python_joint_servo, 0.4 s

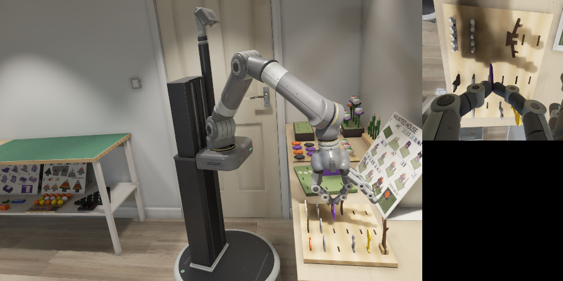R joints 35 35 1 82 -16 71 -69, 598 -346 119, 8 2 -100, 97 24 8, 0, tips 0 -12 175, 30 114 166, 0 9 177, -30 112 167. Torso joints 659. Base. Camera 685 -1289 649, -45 84 -31, 89 43 -12
arm.servo_j([0.606, 0.617, 0.016, 1.423, -0.286, 1.233, -1.201])
arm.gripper.move(0.000)
arm.move_thumb(0.000, -0.012, 0.175)
arm.move_index(0.030, 0.114, 0.166)
arm.move_middle(0.000, 0.009, 0.177)
arm.move_ring(-0.030, 0.112, 0.167)
torso.move(0.659)
base.move(0.000, 0.000, 0.000)

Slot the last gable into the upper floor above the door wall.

arm.servo_j([0.503, 0.440, 0.041, 1.659, -0.272, 1.161, -1.083])
arm.move_thumb(0.000, 0.000, 0.170)
arm.move_index(0.030, 0.101, 0.174)
arm.move_middle(0.000, -0.010, 0.168)
arm.move_ring(-0.030, 0.099, 0.175)
